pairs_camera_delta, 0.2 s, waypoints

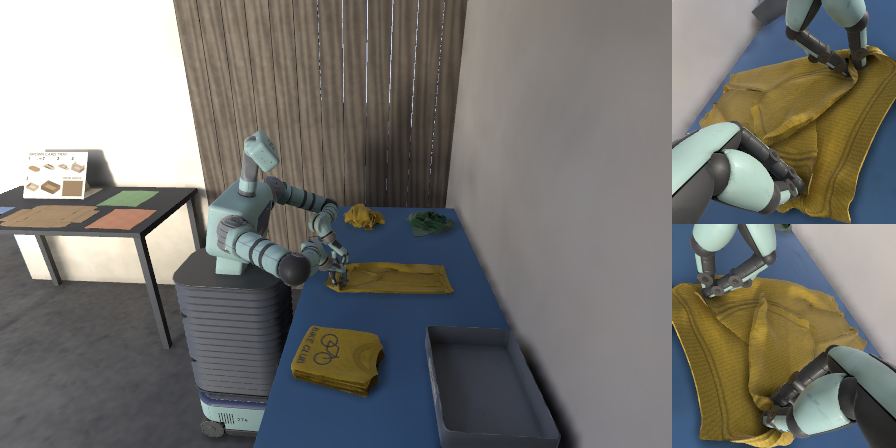R 10 235 1476, 3 91 42, 95 -15 26, 0, tips 13 32 105, 18 43 106, 4 45 105. L 18 179 1600, 3 91 42, -89 -17 42, 0, tips 11 -38 103, 17 -37 103, 5 -40 103. Base. Camera 848, -2 -91 -42

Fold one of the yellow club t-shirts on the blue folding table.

R: position x=+2 y=+0 z=+0 rotation rx=+0.0 ry=-0.1 rz=+0.2 grip=+1 thumb thumb_x=+5 thumb_y=+39 thumb_z=-24 index index_x=-4 index_y=-28 index_z=-17 middle middle_x=+0 middle_y=-14 middle_z=-8 | L: position x=+2 y=-1 z=-1 rotation rx=+0.0 ry=+0.0 rz=+0.1 grip=+1 thumb thumb_x=+6 thumb_y=-30 thumb_z=-19 index index_x=-3 index_y=+20 index_z=-12 middle middle_x=-1 middle_y=+8 middle_z=-4 | base forward=+0 left=+0 turn_left=+0.0
